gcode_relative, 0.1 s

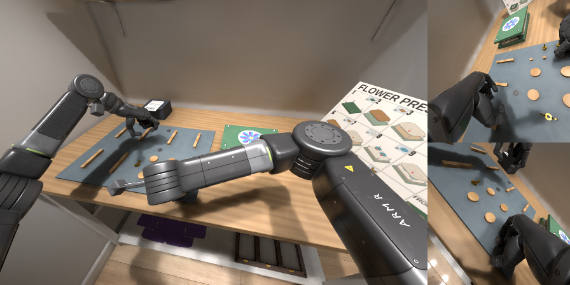R 442 128 9, 2 0 -100, 99 17 2, 17, tips 16 24 107, 17 69 108, 6 44 75, -10 41 66, -21 39 59. L 636 271 88, 1 -2 -100, -50 87 -2, 17, tips 17 -25 106, 17 -70 108, 6 -43 74, -10 -40 66, -21 -39 60. Base. Head 0 30. Camera 181 2 434, 76 0 -65, 0 -100 0

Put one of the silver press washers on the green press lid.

T1 G91 G1 X0.0 Y0.0 Z0.0 A0.0 B0.0 C0.0 S11.0
T1 M100 (thumb) 0.0 3.0 0.0
T1 M100 (index) 0.0 -2.0 0.0
T2 G91 G1 X0.0 Y0.0 Z0.0 A0.0 B0.0 C0.0 S17.2
